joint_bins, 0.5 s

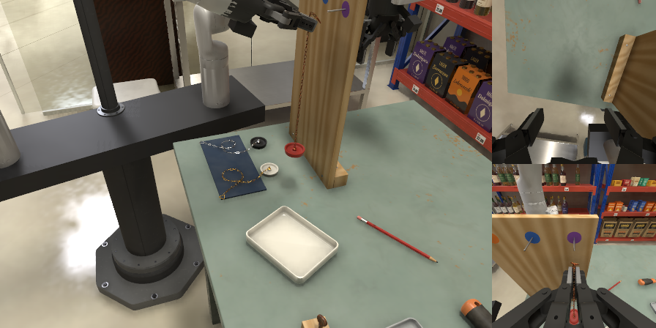R joints 35 39 -1 57 -61 46 74, 586 275 388, 18 89 -42, 98 -19 0, 2. L joints -3 30 42 74 -20 83 -136, 505 558 236, 0 0 -100, 0 -100 0, 85. Camera 1149 -136 632, -68 36 -63, 47 88 0

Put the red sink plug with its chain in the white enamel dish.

128 123 133 136 120 131 135 0 128 128 128 128 128 128 128 255
